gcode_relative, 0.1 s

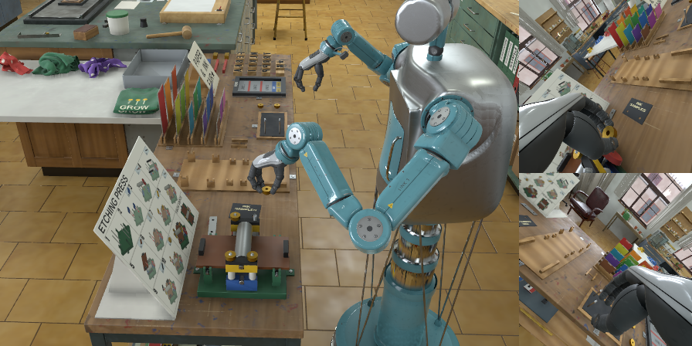R 345 -420 210, 0 0 -100, 100 0 0, 27, tips 14 26 124, 21 68 125, 4 68 125. L 479 135 149, 0 0 -100, -91 41 0, 17, tips 15 -32 124, 24 -64 125, 6 -64 124. Base. Camera 461 1332 949, 3 -85 -53, -100 -3 0

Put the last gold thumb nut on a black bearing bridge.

T1 G91 G1 X0.0 Y0.0 Z0.0 A0.0 B0.0 C0.0 S27.4
T2 G91 G1 X7.4 Y19.5 Z12.2 A0.0 B0.0 C0.0 S2.8
